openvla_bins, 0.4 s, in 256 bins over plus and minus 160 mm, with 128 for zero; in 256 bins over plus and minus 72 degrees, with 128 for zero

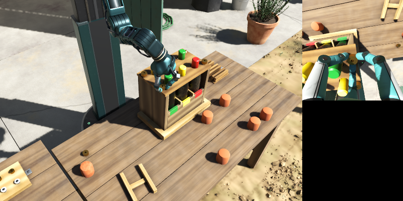R 47 -60 1096, 0 70 72, -100 3 -3, 22, tips 0 -20 151, 16 9 151, -17 10 151. Base. Camera 1037, 0 -70 -72

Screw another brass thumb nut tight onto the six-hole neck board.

128 128 128 128 150 150 40 128 122 130 137 133 132 117 134 133 128 128 128
